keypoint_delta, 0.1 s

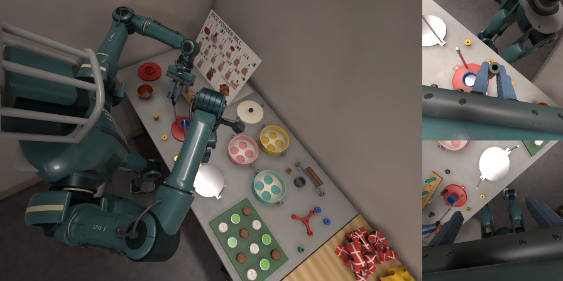R 35 624 291, 0 100 0, 4 0 -100, 110. L -89 780 569, -32 72 -62, -89 1 46, 16. Base. Camera 1020, 8 90 43, 100 -9 0

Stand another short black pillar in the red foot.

L498505502516500491488500506 B500500500
